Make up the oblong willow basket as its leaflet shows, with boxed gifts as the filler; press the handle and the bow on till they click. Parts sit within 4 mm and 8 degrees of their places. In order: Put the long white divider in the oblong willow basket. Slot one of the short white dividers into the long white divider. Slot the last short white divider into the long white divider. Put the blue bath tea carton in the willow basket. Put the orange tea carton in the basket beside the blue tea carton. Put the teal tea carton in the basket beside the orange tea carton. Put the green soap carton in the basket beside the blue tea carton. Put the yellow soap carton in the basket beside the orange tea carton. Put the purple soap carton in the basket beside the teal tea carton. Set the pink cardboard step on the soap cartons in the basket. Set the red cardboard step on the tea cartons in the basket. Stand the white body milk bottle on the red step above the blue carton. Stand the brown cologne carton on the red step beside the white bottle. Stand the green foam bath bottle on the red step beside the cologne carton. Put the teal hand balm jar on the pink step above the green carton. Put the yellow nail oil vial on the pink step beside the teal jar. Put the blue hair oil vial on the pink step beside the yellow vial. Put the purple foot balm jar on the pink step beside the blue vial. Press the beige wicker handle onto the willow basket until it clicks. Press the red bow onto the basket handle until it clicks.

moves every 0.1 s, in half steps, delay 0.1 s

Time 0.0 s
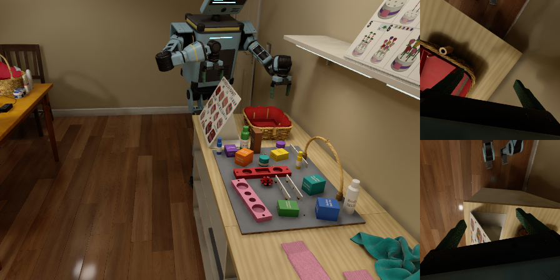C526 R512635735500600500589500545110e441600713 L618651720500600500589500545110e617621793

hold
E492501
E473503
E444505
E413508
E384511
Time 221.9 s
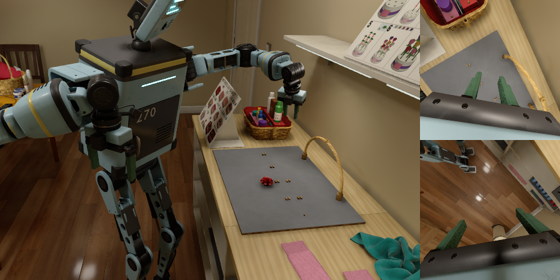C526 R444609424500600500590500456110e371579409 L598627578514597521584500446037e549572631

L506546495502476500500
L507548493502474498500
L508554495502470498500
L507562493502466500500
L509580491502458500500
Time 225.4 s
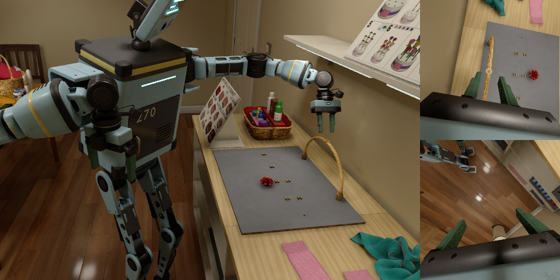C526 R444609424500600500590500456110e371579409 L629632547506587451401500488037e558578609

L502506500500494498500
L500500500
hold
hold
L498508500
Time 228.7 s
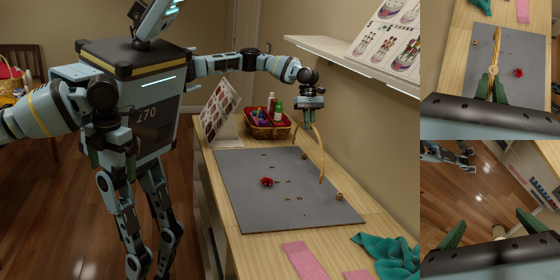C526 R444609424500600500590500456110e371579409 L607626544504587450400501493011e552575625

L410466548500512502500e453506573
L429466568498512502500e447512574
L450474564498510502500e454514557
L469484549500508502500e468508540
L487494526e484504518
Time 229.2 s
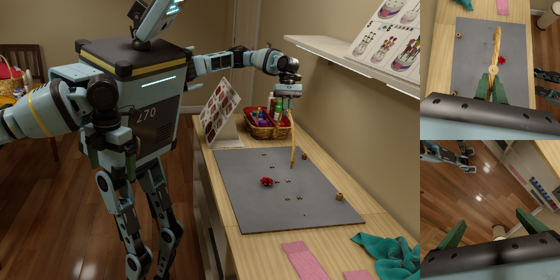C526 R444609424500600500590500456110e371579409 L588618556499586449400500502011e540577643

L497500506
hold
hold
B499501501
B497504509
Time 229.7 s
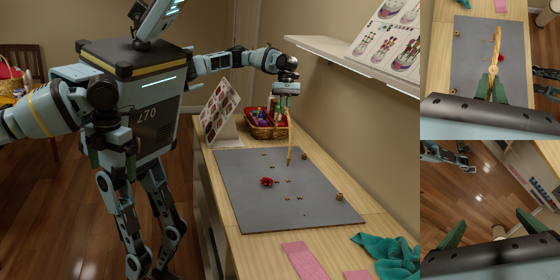C526 R444609424500600500590500456110e371579409 L586617560498587450400500504011e538577646

B491510525
B485518542
B480524555
B476527563
B474528566
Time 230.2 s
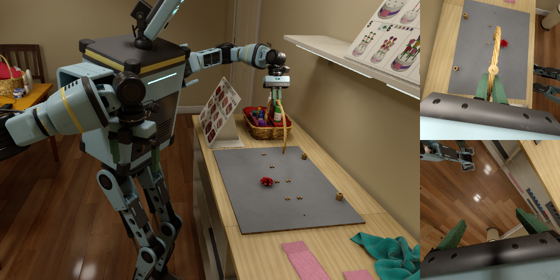C526 R459609436500600500595500469110e386579412 L581618591505587450401500490011e525577665

B476526563
B479523557
B484518544
B490512528
hold
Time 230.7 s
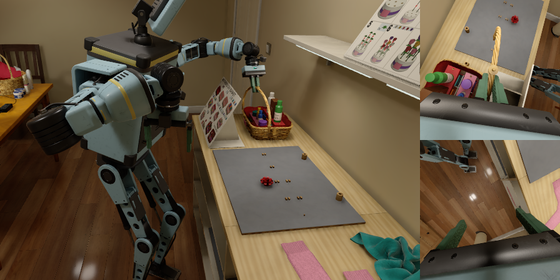C526 R476609460500600500599500489110e412579421 L564617637515586452405500470011e492577699

hold
L505500497 B500500500
L513500516500502500500
L525502541498506500500
L546502563500510500500
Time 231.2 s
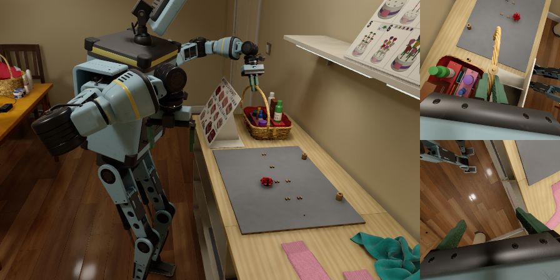C526 R477609461500600500599500490110e414579422 L565617640515586452405500470011e489577702

L561504576502514500500
L569504584502514500500
L568504588500514498500
L560504579500512498500
L553508569502512499500e557488455
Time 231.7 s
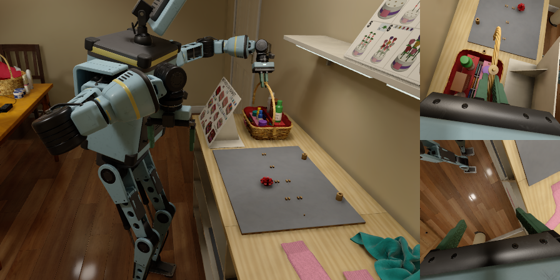C526 R477609461500600500599500490110e414579422 L580618660509586451402499481011e499575696

L540516552502510499500
L526524534
L514526518502502500500
hold
L502502500500500500500
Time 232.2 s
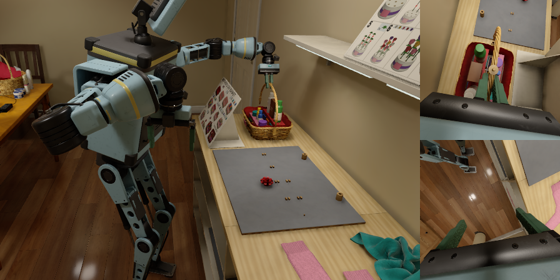C526 R477609461500600500599500490110e414579422 L589623672506587451401500488011e510575687

L500500500
hold
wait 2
L499504506
L496508509
L496506507
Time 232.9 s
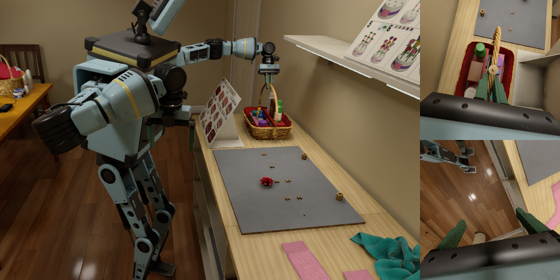C526 R477609461500600500599500490110e414579423 L589624673506587451401500489011e511575687

hold
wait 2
L500500498
L501502496
L501512496
L500520498
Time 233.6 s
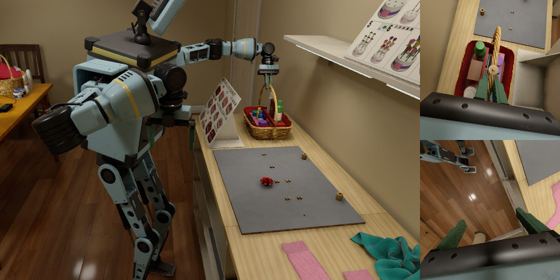C526 R477609461500600500599500490110e414579423 L589625673506587451401500488011e510576687

L500520500
L500516500
L500512500
hold
hold
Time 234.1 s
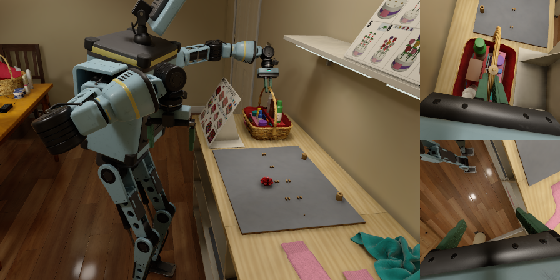C526 R477609461500600500599500490110e414579423 L589629673506587451401500488011e510578687

hold
hold
L500512500
L500524500
L500526500
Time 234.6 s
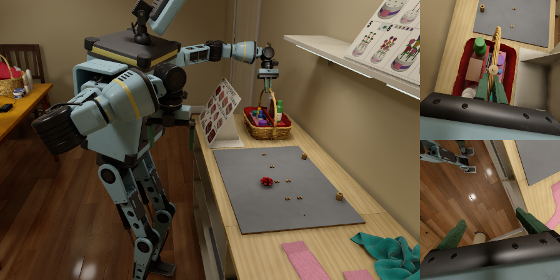C526 R477609461500600500599500490110e414579423 L589630673506587451401500489011e510578687

L500518500
L500510500
hold
hold
hold
L501502496
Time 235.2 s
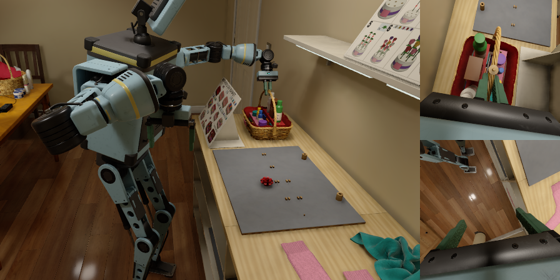C526 R477609461500600500599500490110e414579423 L589633674506587450401500488011e511579687

L501498496
L501496496
hold
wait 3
L501498496500500500515
L501500496500500500514
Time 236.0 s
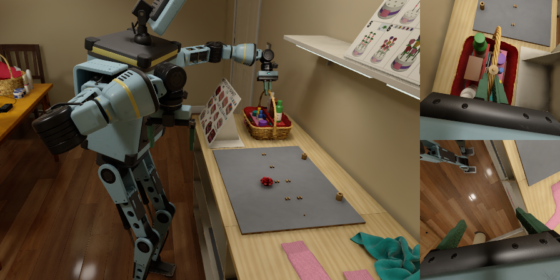C526 R477609461500600500599500490110e414579423 L589633674506587451401500488011e510579687

hold
hold
hold
hold
hold
hold
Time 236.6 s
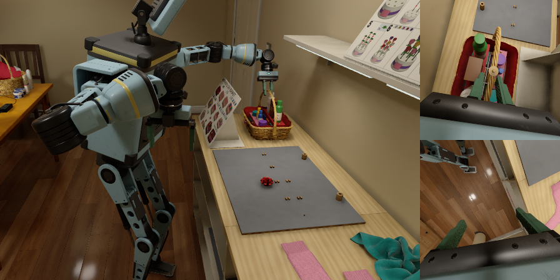C526 R477609461500600500599500490110e414579423 L589633673506587451401500488025e511579687

L500480500
L500458500
L500440498
L496436493502504500540e498470500
L485444471506514500540
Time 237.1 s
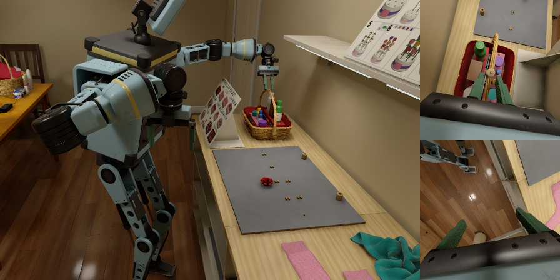C526 R477609461500600500599500490110e414579423 L589624673506587451401500489026e510577687

L471460445508524500540
L454482420512536501530
L444504405515544500500
L443520399515546498500
L446530397515546498500e506494493
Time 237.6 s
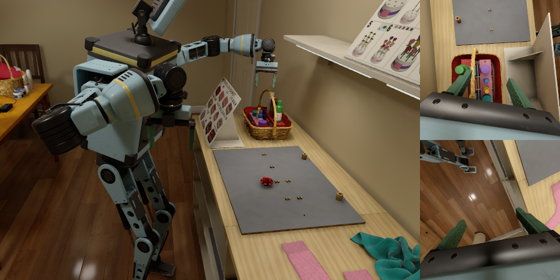C526 R477609461500600500599500490110e415579422 L578618654493592461402500518078e507572690

L450538398514546495500e514490485
L456540398512546495500
L466546398512544495500
L478548393512544493500
L488544392513544491500
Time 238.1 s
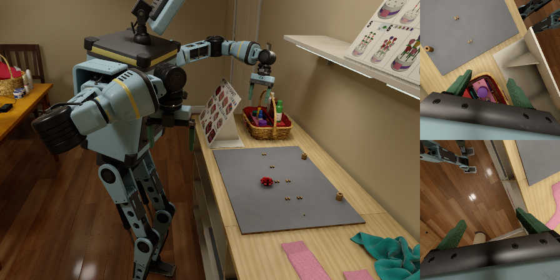C526 R477609461500600500599500490110e414579423 L568628629485596476416500554078e512571684

L495544391511544490500e557496424
L499544390509544488500e554498417
L501544391507544487500e552504408
L502542389507544487500
L502544389505546487500
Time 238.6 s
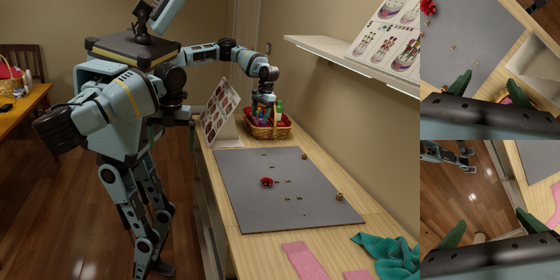C526 R477609461500600500599500490110e415579422 L566640600488599493445499584078e527571663

L502544387504546485500
L502544389504544485500e524516399
L502544387502544484500e519516395
L502544387502544484500e510522395
L502544387500544484500e503530398
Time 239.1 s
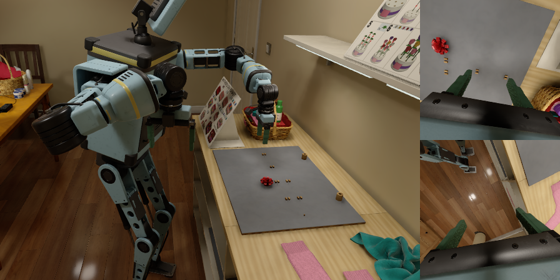C526 R477609461500600500599500490110e415579423 L567653566501600500489500599078e535576635

L505542386498544485500e495530400
L505544386498544485500e488534400
L504544387496542484500e482538402
L502542397495538486500e475540413
L504540412495534486500e471538427
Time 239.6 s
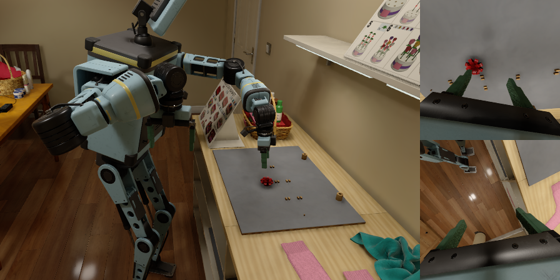C526 R477609461500600500599500490110e415579422 L568665535514599496529500596078e533585607

L502544443496522491500
L503540472497510495500
L504524491
L502510500498502500500
hold
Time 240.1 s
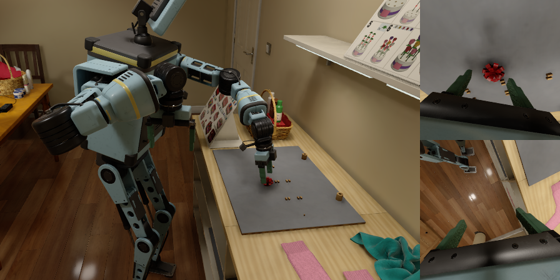C526 R477609461500600500600500490110e415579422 L568674524518598492543499590078e528594594

hold
hold
L505504505500498500500
L508510510500496500500
L506518510
L501524504500498500485
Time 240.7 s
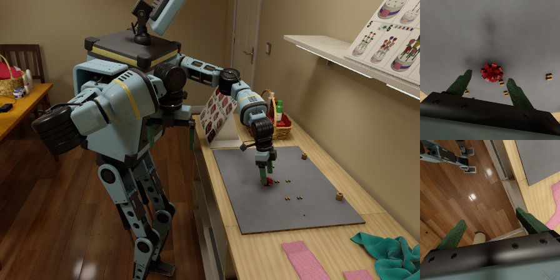C526 R477609461500600500599500490110e414579422 L569675525519598491542500591078e528595595

L500528500
L500528500
L500520500
hold
hold
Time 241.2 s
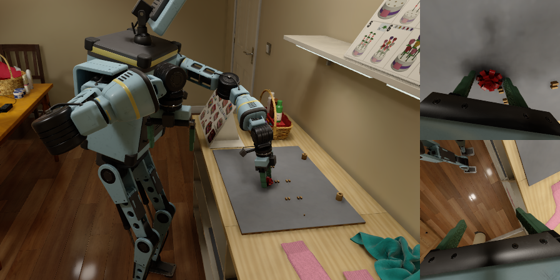C526 R477609461500600500599500490110e414579422 L569682526518598492541500591063e526599594

L500500500500500500483
L500500500
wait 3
L500500500500500500494
hold
hold
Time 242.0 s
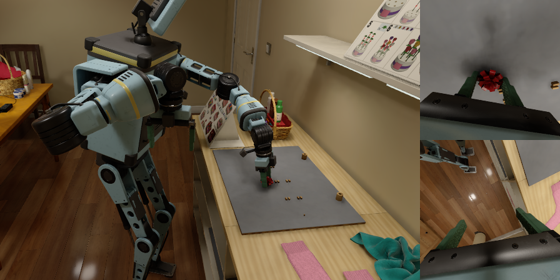C526 R477609461500600500599500490110e414579423 L569682526519598492541500591051e526599594

L500476502
L500452508
L507440539500496500500e529446549
L512444575502492500500
L517442601500488500500
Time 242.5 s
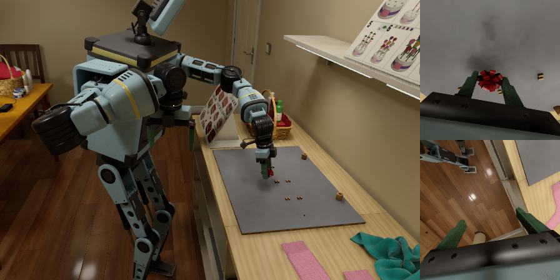C526 R477609461500600500599500490110e414579423 L570672531520598492540500592051e530593599

L517444612500488502500
L518446616501488502500e515450611
L517446618501486502500e506450607
L517444618502486500500e495456606
L517444618500488500500e488460604
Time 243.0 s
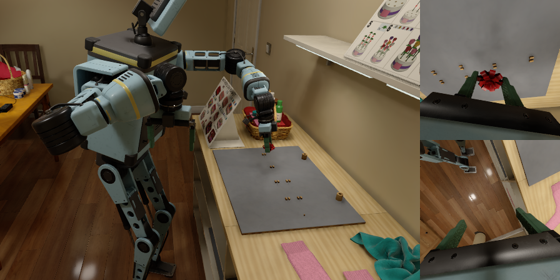C526 R477609461500600500599500490110e415579422 L574657561520598494529500596051e536579628

L517446618500488500500
L517446618501486502500
L518444616501486502500
L518444614502488500500e464474586
L518444616500488500500e458474582
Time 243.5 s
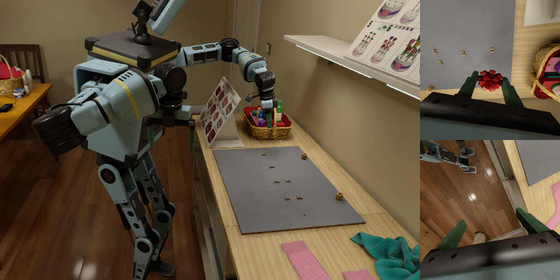C526 R477609461500600500599500490110e414579423 L579642593520598496517500598051e530570656

L516444616500486500500
L517444618502486500500
L518446614502488500500
L518446614500488500500
L518446616500486500500e456492551
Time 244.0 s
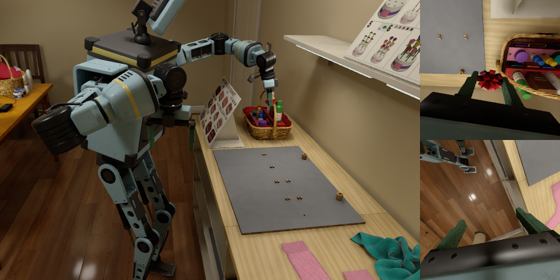C526 R477609461500600500599500490110e414579423 L583626624521598499506500600051e518566676

L517454618502486500500e460492541
L518462622502486500500e466498535
L520472625502486500500
L517480618500488500500
L515488595500490498500
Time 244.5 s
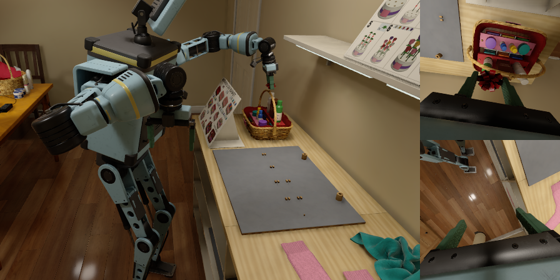C526 R477609461500600500599500490110e414579423 L588616657520598501493500600051e508566688

L510494567502492499500
L506498534
hold
L500500500500500500500
hold
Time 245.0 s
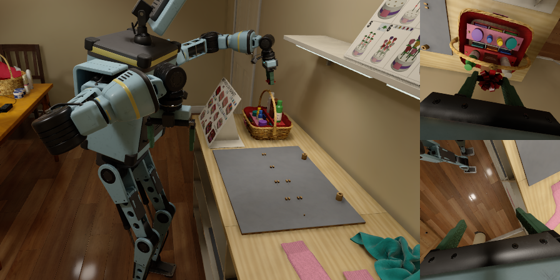C526 R477609461500600500599500490110e414579423 L589615669521598503489499599051e505568690

hold
L500500498
hold
hold
L501506504
L500512506
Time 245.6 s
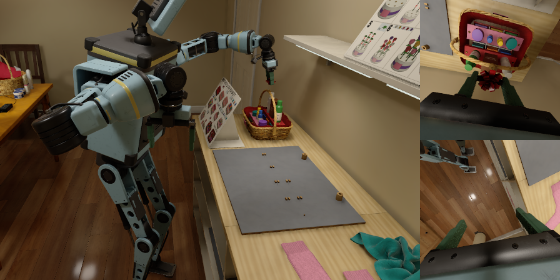C526 R477609461500600500599500490110e414579423 L589615669521598503489500599051e505568690

L500514506
L501514502
L500518502
L500522500
L500526500
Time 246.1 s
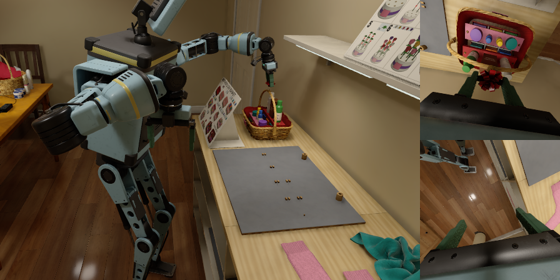C526 R477609461500600500599500490110e414579423 L590619670520598503489500599051e505569691

L500526500
L500524500
L500516500
L500508500
hold
